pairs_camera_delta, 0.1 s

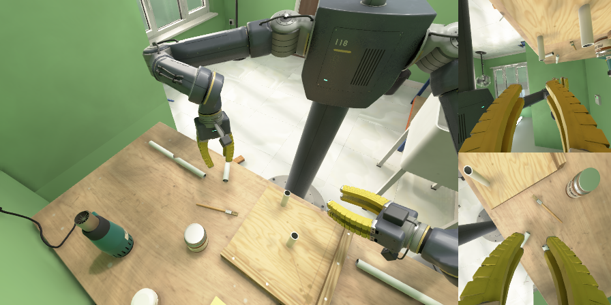R -34 23 668, 10 77 63, -94 28 -19, 40. L 287 127 556, -60 -28 75, -75 52 -40, 43. Camera 694, -4 -64 -77

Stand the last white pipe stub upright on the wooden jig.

R: position x=+7 y=+2 z=+32 rotation rx=+13.1 ry=+2.4 rz=+7.8 grip=-1 | L: position x=+0 y=+0 z=+0 rotation rx=+0.0 ry=+0.1 rz=-0.1 grip=-1
